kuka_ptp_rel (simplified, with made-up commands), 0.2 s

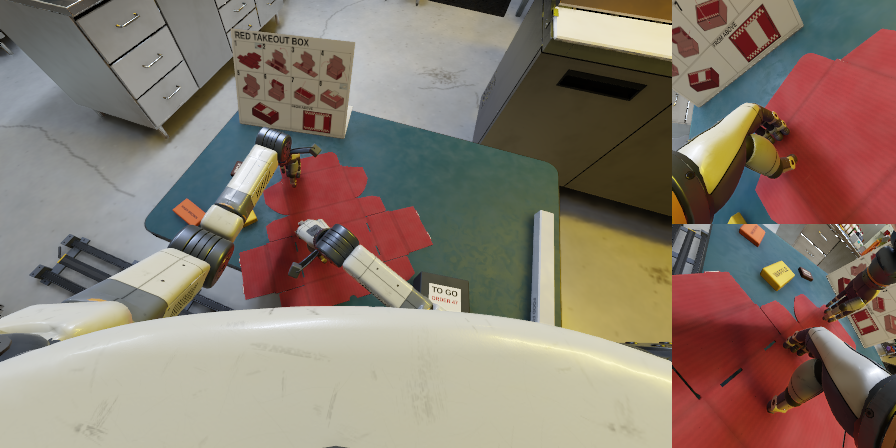R joints 7 6 -49 99 0 -62 15, 403 71 765, 2 0 -100, 79 61 1, 89, tips 8 -6 124, 21 97 125, 2 99 124, -12 99 122, -28 99 105. L joints 37 7 -28 59 14 -67 18, 646 136 774, -22 1 -98, -97 5 22, 33, tips 15 -24 124, 21 -73 126, 4 -71 125, -12 -71 122, -27 -72 109. Torso joints 764. Base. Head 0 62. Camera 111 -1 1457, 47 0 -88, 0 -100 0

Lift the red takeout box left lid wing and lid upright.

R: PTP_REL {A1 -0.38, A2 -3.93, A3 0.23, A4 -2.67, A5 -4.99, A6 -0.84, A7 3.55}
R: GRIP(86.3)
L: PTP_REL {A1 1.46, A2 -0.67, A3 0.10, A4 -2.86, A5 0.23, A6 1.14, A7 -0.62}
L: SET_index({index_x -0.1, index_y 1.5, index_z -0.6})
